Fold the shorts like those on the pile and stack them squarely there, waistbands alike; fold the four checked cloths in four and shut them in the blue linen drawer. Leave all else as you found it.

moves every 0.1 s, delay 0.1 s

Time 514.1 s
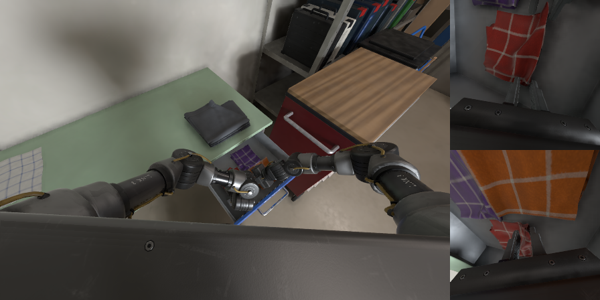C558 R537708330450586511554541427021e612603303 L512708311483591538555541427021e473616305 E503558

R506495505498500498500 L495495496495498502500
R506494504498500498500 L496494498495498501500
R505492505497500498500 L496492499496499500500
R504490505496500497500 L496490499496499499500
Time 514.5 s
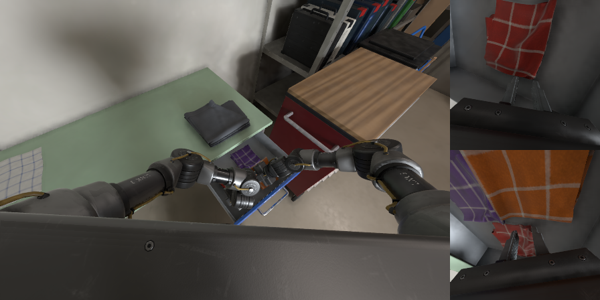C558 R540706332451587508555538426028e613601305 L510706310480593531555537426028e472615305 E503558

R503487506496500497500 L497487500495500499500e495488514
R503486506496500497500 L497486501495499499500e498483516
R502490504 L497491501e500487512
hold
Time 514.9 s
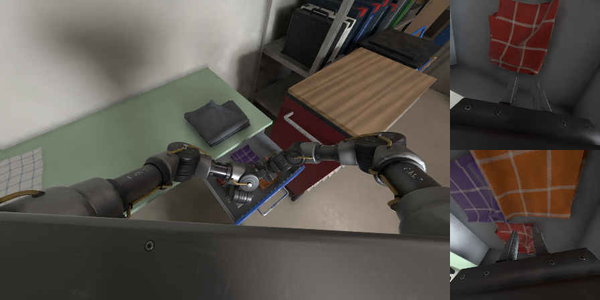C558 R542701335455589503556531423028e612596308 L509701310481595525557531424028e470610311 E503558

R500500499 L500499500
hold
hold
hold
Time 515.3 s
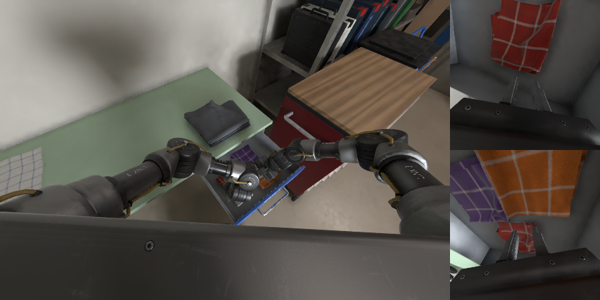C558 R542700335455589503556531423028e612595309 L508700310481595525557531424028e470610311 E503558

hold
L501501500
hold
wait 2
R493500497501499501492 L503500504502501499493
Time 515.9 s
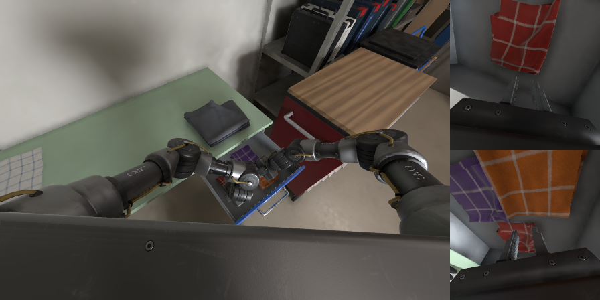C558 R542701335455589503556531423028e612596309 L508701310481595525557531424028e470610311 E503558

R486501494501499502500 L505500508504502498500e503494503
R479503492502499503500 L505502512505502498500e504492504
R477506492502499504500 L504505513506502498489e504494503
R479512494502499504489 L502511512505502498500e502500500
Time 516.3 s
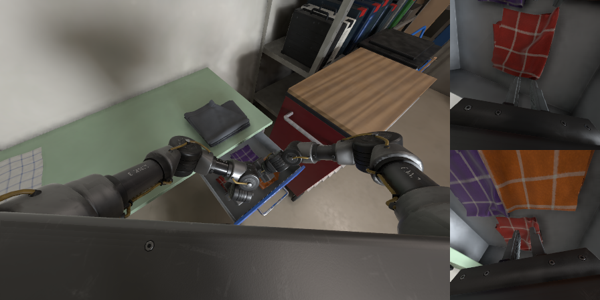C558 R536702332453588504556534425020e611597308 L510702313483594530556534424014e471609312 E503558

R482516498502500503500 L499516511505502499500
R489518501 L497519508
R493516503501500501500 L497517505
R498511503 L498511503
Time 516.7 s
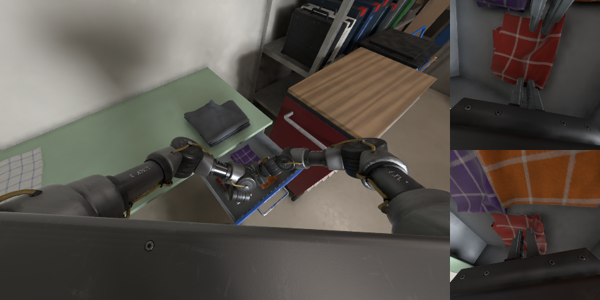C558 R530707332449586505556537426008e606603307 L510708317485592535555537425009e472609311 E503558

hold
L500501500500500499497
hold
hold
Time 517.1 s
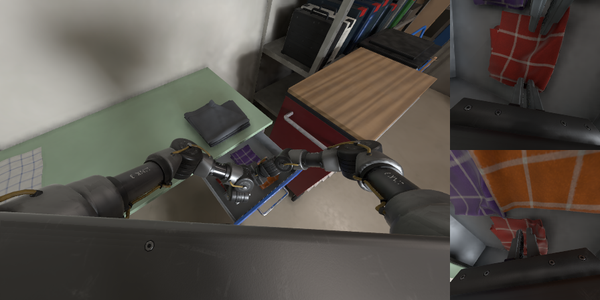C558 R530710332449586506556538426008e604605307 L510710318486592535555537425002e471610311 E503558

L500499500500500500507
hold
hold
hold
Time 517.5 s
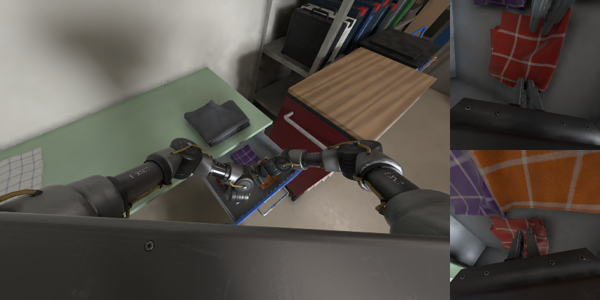C558 R530709332449586506555538426008e604605306 L510709318486592535555537425008e471610311 E503558

hold
R499501500 L500501500
R499502500 L499503500
R499503500 L499504500
R499504500 L499504501
R499504500 L499504501
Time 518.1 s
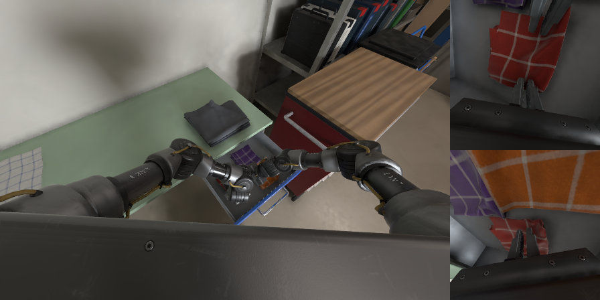C558 R529710332449586506556538426008e603606306 L510710318486592535555537425008e471610310 E503558

R499504500 L500504500
R499503501 L500504500
hold
R501502500 L499502501
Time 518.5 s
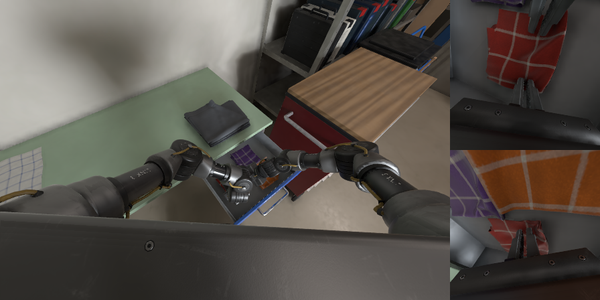C558 R529711333449586506555538426008e602607306 L510712318486592535555537425008e471611310 E503558

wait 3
R501501500
hold
hold
R499502501 L498501502
R498501503 L497500504
R497501506 L495500506
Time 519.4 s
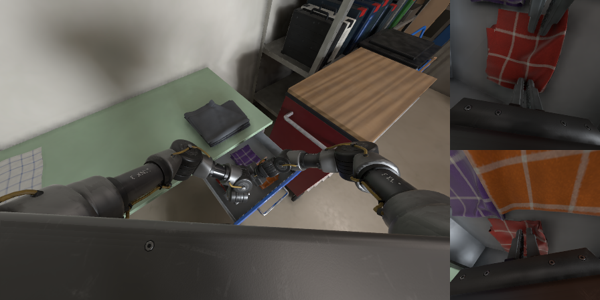C558 R529711333449586506555538426008e602607306 L509712318486593535555537425008e471611310 E503558

R495500508 L494500508
R494500509 L494499508
R493499509 L493499508
R494498510 L493498509
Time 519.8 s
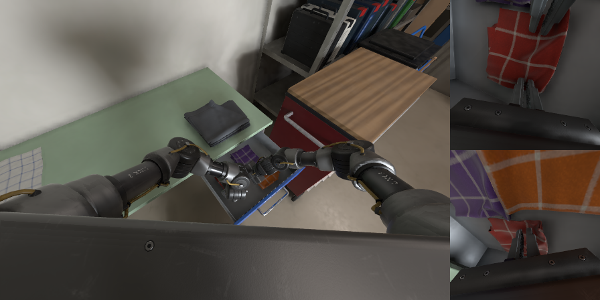C558 R527711336449586506556538426008e599606308 L507712321486593535555537425008e469610312 E503558

R493498510 L492498510
R492499510 L492499511
R492499510 L491500511
R492498511 L490501511
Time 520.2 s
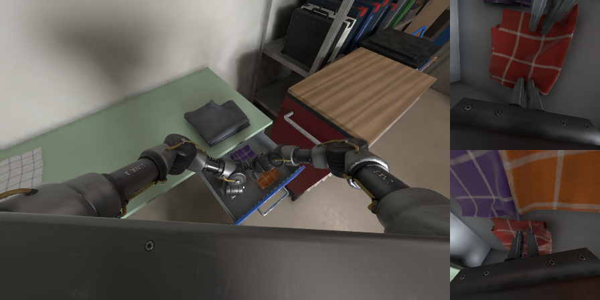C558 R524711340449586506555538426008e595606309 L503711325486592535555537425008e466609314 E503558

R492498511 L491501511
R492499511 L491501511
R491500511 L491501511
R492499511 L491501511
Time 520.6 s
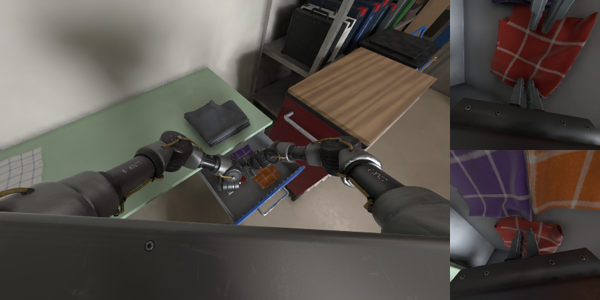C558 R521710344449586506555538426008e592606310 L500712329486592535555537425008e463608316 E503558

R493498510 L492501510
R493499509 L493501510
R494500508 L493502509
R493501507 L493501508
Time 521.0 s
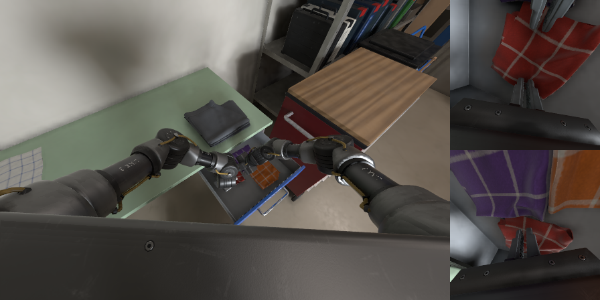C558 R518710348449586506556538426008e587606312 L497712333486593535555537425008e461607317 E503558

R494501507 L494500506
R495502505 L496499504
R497501503 L498499502
hold
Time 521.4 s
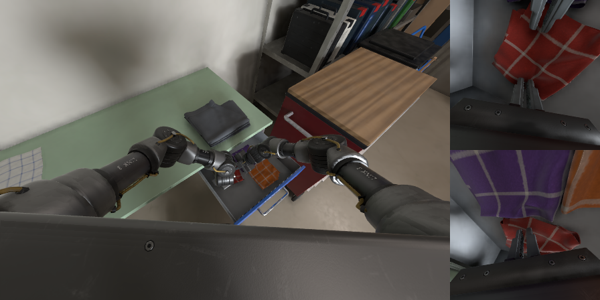C558 R516710350449586506556538426008e583607312 L496712335486593535555537425008e459606318 E503558

L500500500
hold
hold
R501493498 L501493498
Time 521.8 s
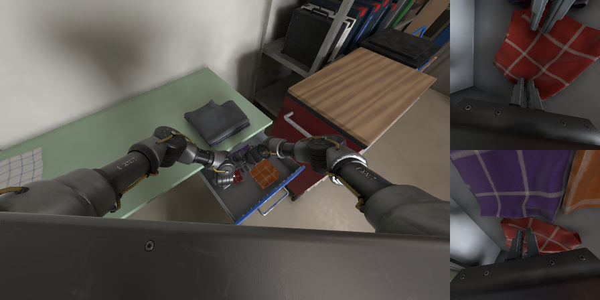C558 R516710350449586506556538426008e582607312 L495712336486592535555537425008e458606319 E503558

R503487496 L503486496
R505485495 L505480494
R505488491499500500500 L505477493499500500500
R507492485 L506474491497499500500
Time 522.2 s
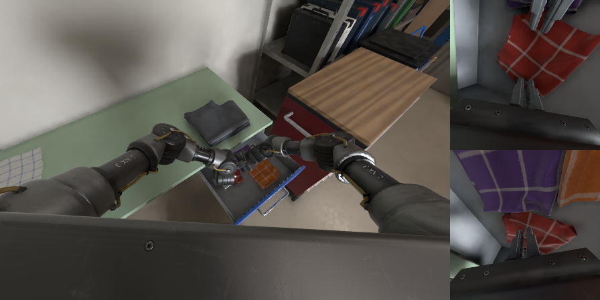C558 R518706348449586506556538426008e588604313 L497705333486593535555537425008e458603321 E503558

R508495480 L506473488496499499505
R509498475 L506472486495499499500
R508499473 L505470486494499499500e502481510
R506500477 L504469486495499499500e507472513
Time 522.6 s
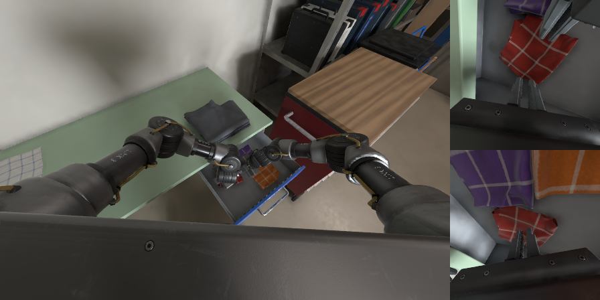C558 R520704340449586505555537426008e595603311 L499695329487595530556532424013e458599323 E503558

R504502484 L501469488496499499500e512465514
R502504491 L498470490e511464513
R500506494 L497471491e511466511
R499508496 L496473491e511467509
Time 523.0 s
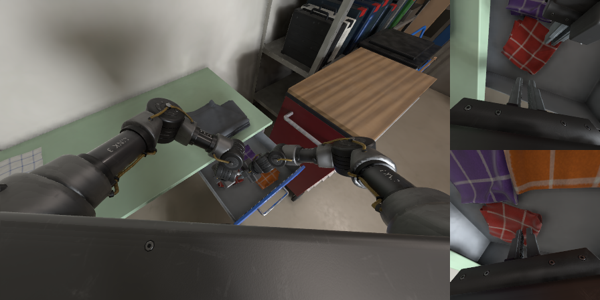C558 R522706334449586505555537426008e599605309 L499682324488596526558528423013e461584329 E503558

R499510497 L496475492499500501507e511469507
R500509498 L496477493e510469506
R500509499 L496481495e510472504
R500505499 L496489497e506480503
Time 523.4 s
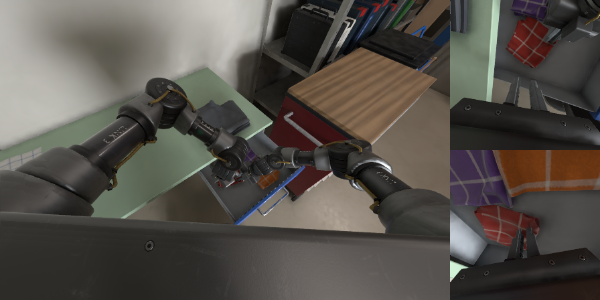C558 R522709333449586505555537426008e598607308 L498674322488596525557527423020e464575331 E503558

R500502500 L498496499500500500500e503491501
Le500500500
hold
hold
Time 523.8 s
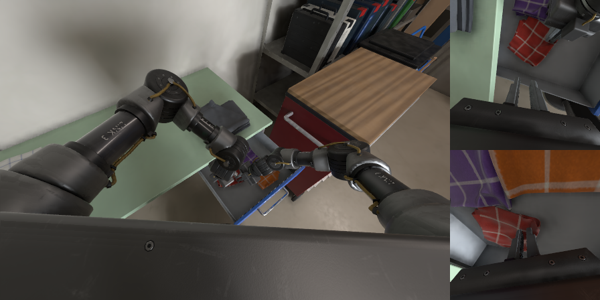C558 R522710333449586505555537426008e598607308 L497672321488596525557528423020e466570332 E503558

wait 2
R500501500
R500503500
R500504500
R500505500
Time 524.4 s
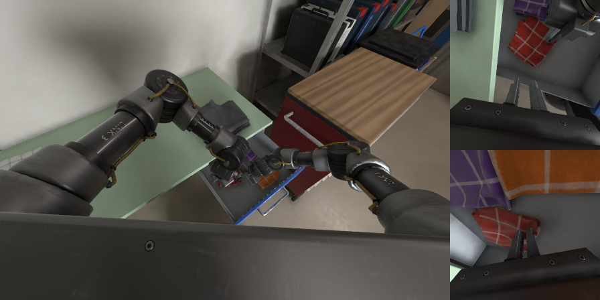C558 R522710334449586505555537426008e597608307 L497672321488596525557528423020e466570332 E503558

R499505500
R499505500
R500504500
L500500500
